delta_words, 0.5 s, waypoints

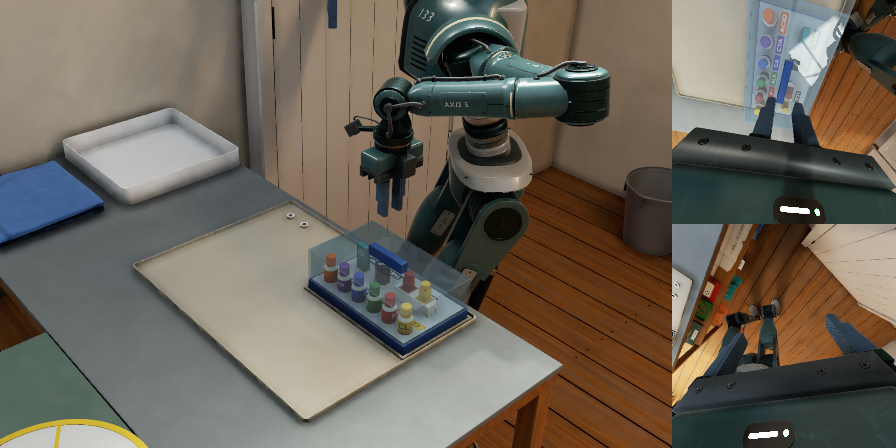R -7 635 2005, 0 100 0, -3 0 100, 110. L 101 759 1288, 0 100 0, 77 0 64, 24. Base. Camera 985, 0 53 85, 100 0 0

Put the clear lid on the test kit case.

done
